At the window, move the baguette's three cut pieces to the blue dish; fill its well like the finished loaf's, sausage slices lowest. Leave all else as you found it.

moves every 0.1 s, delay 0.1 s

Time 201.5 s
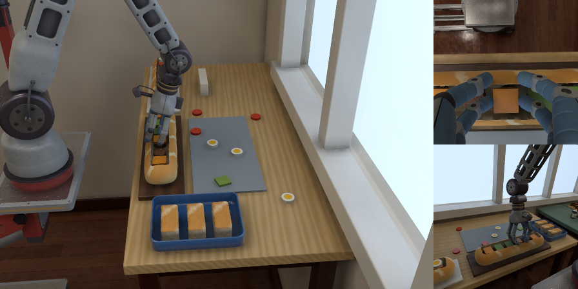C532 R454674535470595497490500600030t518476646i518523646m482525646r482475646e425535516

hold
R500500500
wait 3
Rt500499500i500501500m500499500r500501500
Rt500497500i500504500m500501500r500499500
Rt500496500i500505500m500503500r500497500
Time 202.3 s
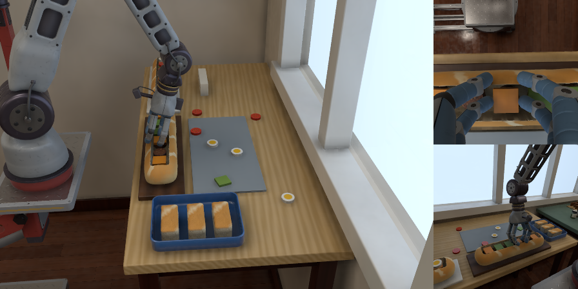C532 R454674535470595497490500600031t518476646i518523646m482525646r482474647e426536516

Rt500496500i500505500
hold
hold
R500497500
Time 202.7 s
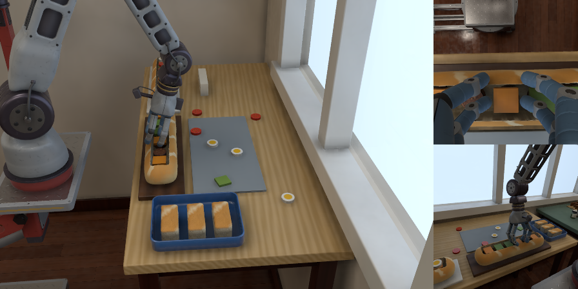C532 R454674535470595497490500600041t518472647i518528646m482528646r482472647e426536516

R500492500
R502486498
R506482496500499500500
R516485489500497499500
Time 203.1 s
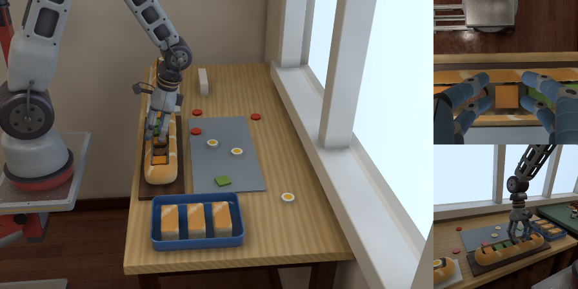C532 R455670534470595497490500599041t518471647i518528646m482528646r482472647e423534515

R527492481500494499500
R534500476500493499500
R538505474500492498500
R538508472500492498500
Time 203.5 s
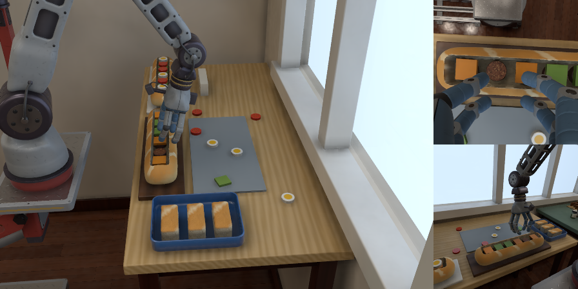C532 R467667526472596495481499598041t518471647i518528646m482528646r482472647e426535511

R538510472500492498500
R538513473500492498500
R537514474500492498500
R536515475499493498500
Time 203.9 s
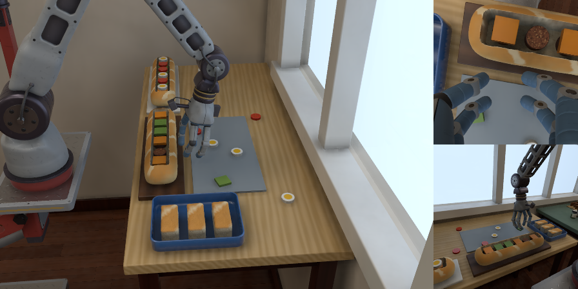C532 R484672514475597493469499595041t518471647i518528646m482528646r482472647e437540508

R534517476499493498500
R528518480500494499500
R521516485500496499500
R514514491500497499500
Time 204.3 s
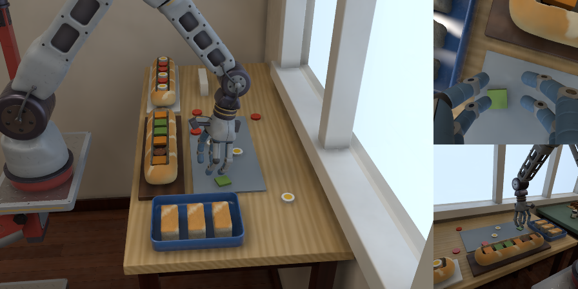C532 R497679504477597490461500592041t518471647i518528646m482528646r482472647e449547504

R507512495
R502507498
hold
hold
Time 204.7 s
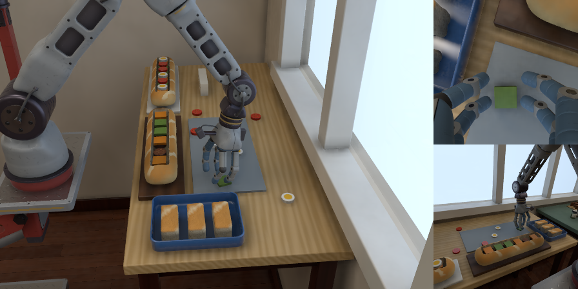C532 R500683502478597490459500591041t518471647i518528646m482528646r482472647e453551503

R500500500t500499500i500501500m500502500r500499500
R500502500t500498500i500502500m500503500r500497500
R501504500500501500500
R501506500r500498500
R501506500500501500500
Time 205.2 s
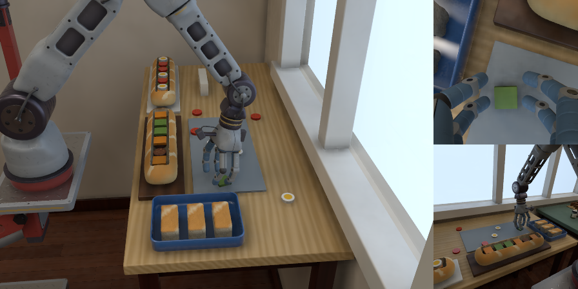C532 R500685502478597490460500592044t518470647i518530646m482531646r482469647e454552503

R500506500
R500505500
R500505500
R500505500
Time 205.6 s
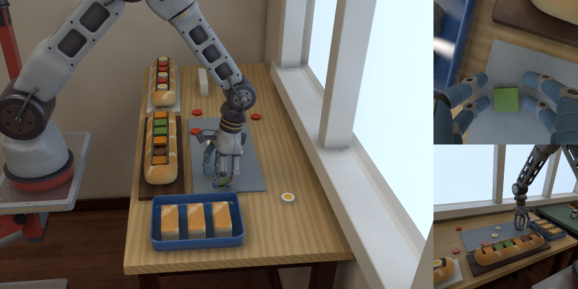C532 R500687502477597490460500592045t518469647i518530646m482531646r482469647e455553503

R500505500
hold
R500500500
Rm500500501
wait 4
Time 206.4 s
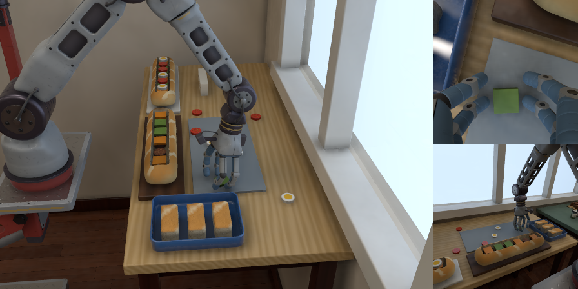C532 R500688502478597490460500592045t518469647i518530646m482531647r482469646e456554504

Rt500503500i500497500m500496500r500503500
R500501500501500500500t500507500i500494500m500493500r500507500
Rt500510500i500490500m500489500r500510500
Ri500493500m500492500
Rt500501500i500498500m500498500r500502500
Rm500499499
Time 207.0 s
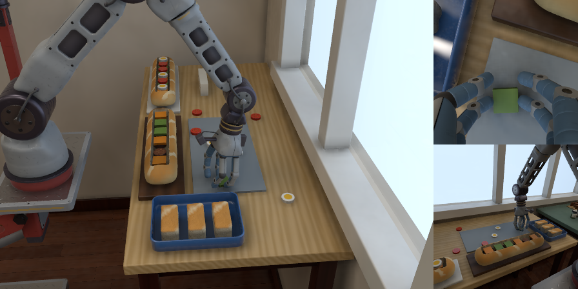C532 R500688502478597491460499592028t518478647i518522646m482524647r482475647e456554503

Ri500502500
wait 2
R500498500
R499494500
R496488503500501501500
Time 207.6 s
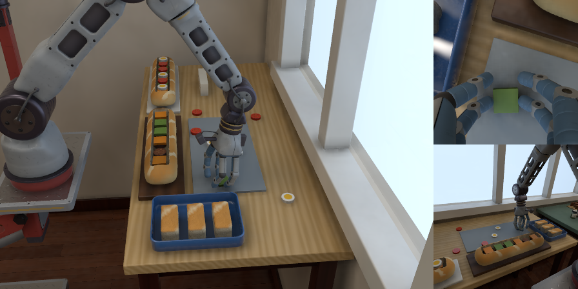C532 R500687502478597491460499592031t518477647i518524646m482525647r482474647e456553503

R492483507499503501500
R486480513499505502500
R481477518499507503500
R477475521498509504500
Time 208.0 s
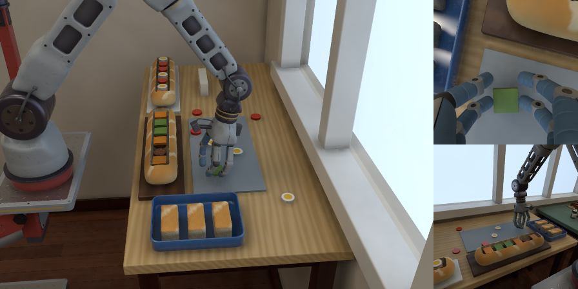C532 R496680506475596492465499594031t518477647i518524646m482525647r482474647e451549505

R473474524498510505500
R473475524499510505500
R474478523499510505500
R477483520500509504500
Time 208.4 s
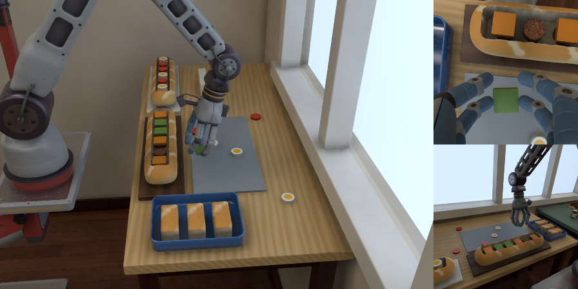C532 R484669516468595493480500598031t518477647i518524646m482525647r482474647e441543508

R482487517500507504500
R487493512500505503500
R492499508500504502500
R496500504
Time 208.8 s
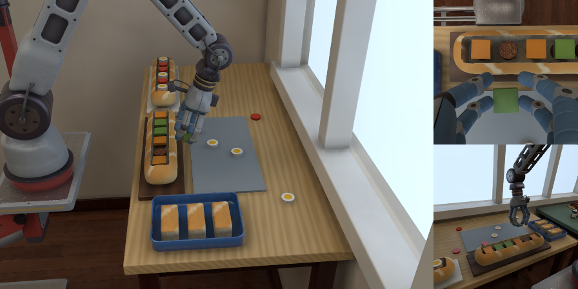C532 R477664523463593496489500599031t518477647i518524646m482525647r482474647e435539510

hold
hold
hold
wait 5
R495500500
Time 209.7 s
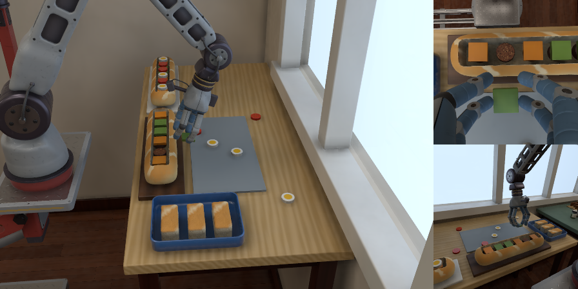C532 R476664524463593496490500600031t518477647i518524646m482525647r482474647e435539510

R489500499500500499500
R482500498500500498500
R476502498500500497500
R470504498500500497500
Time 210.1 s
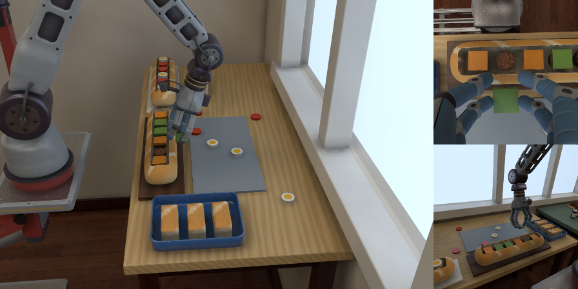C532 R470664523465594496490500600031t518477647i518524646m482525647r482474647e432537510

R466506497501501497500
R469510497501501497500
R476514498500500497500
R488516499
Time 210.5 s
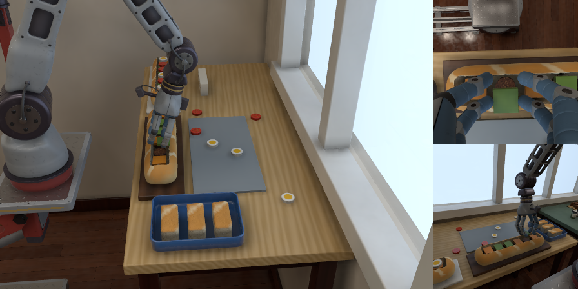C532 R457668522469595497491500600031t518477647i518524646m482525647r482474647e423533509

R496516499
R500512500
R500506500
hold
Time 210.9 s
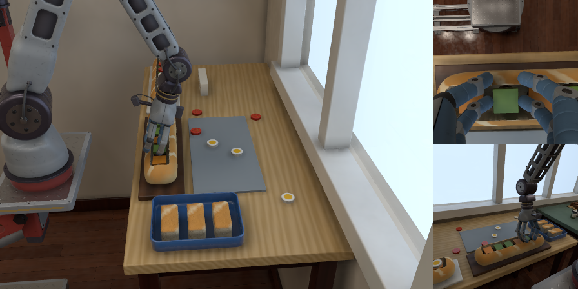C532 R455674522470595497491500600031t518477647i518524646m482525647r482474647e426534510

hold
hold
hold
hold
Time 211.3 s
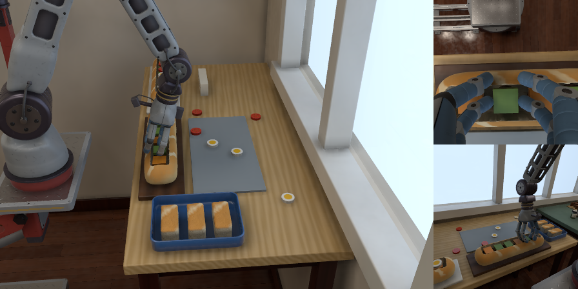C532 R455674522470595497491500600031t518477647i518524646m482525647r482474647e426535510

Rt500498500i500502500m500501500r500500499
Rt500496500i500504500m500503500r500498500
Rt500495500i500504500m500503500r500497500
Ri500503500m500503500
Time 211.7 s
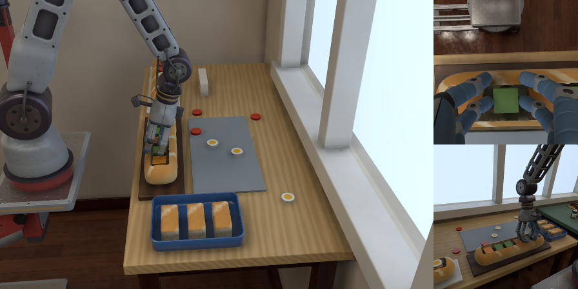C532 R455674522470595497491500600036t518474647i518526646m482526647r482474646e426535510

hold
R500498500
R500495500
R502490499
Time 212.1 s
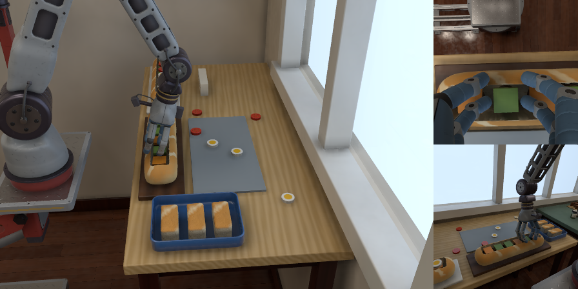C532 R455674522470595497491500600041t518471647i518528646m482529647r482472647e426534510

R507485498
R515484494
R528490489500500501500
R539496485500500502500
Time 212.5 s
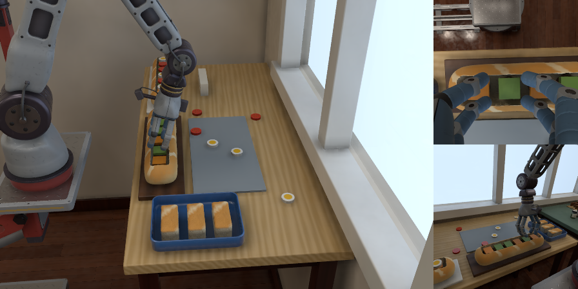C532 R460668520470595497491500600041t518471647i518528646m482529647r482472647e423533508

R545501483500500502500
R546502482500500502500
R547504482
R548505482499500501500
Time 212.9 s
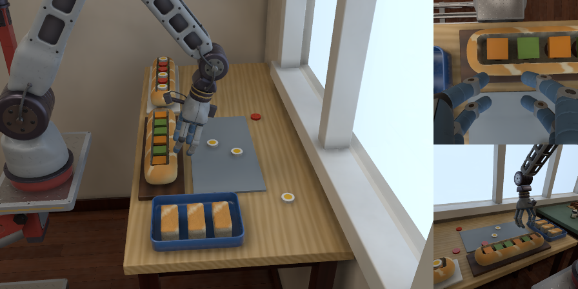C532 R479668513467594498491499600041t518471647i518528646m482529647r482472647e435539506

R548506481499500501500
R547507481499499501500
R547507482500499501500
R547508483500500502500
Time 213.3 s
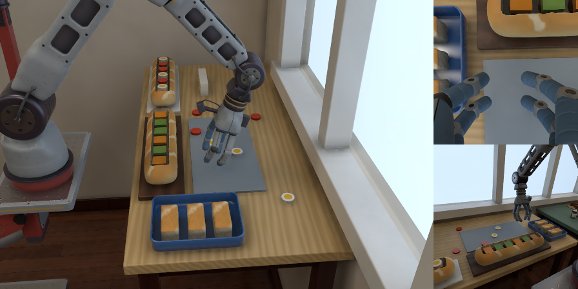C532 R500670504465593497490500600041t518471647i518528646m482529647r482472647e450548502

R546509482
R546510482499500501500
R546511482499500501500
R546513483500500501500
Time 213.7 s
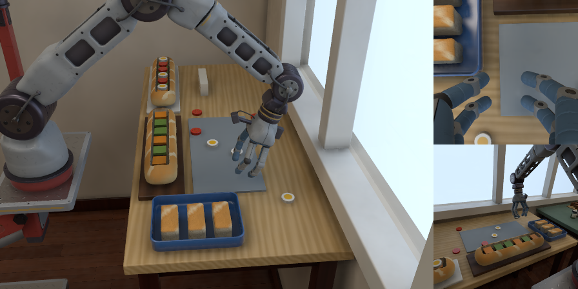C532 R521674497462592496491500600041t518471647i518528646m482529647r482472647e464562499

R543514483500500501500
R539514485
R532514488500500501500
R523514491
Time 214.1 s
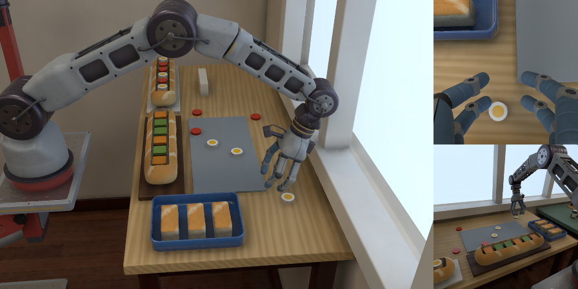C532 R539680490460592497491500600041t518471647i518528646m482529647r482472647e477581495

R514513494
R507509497
hold
hold
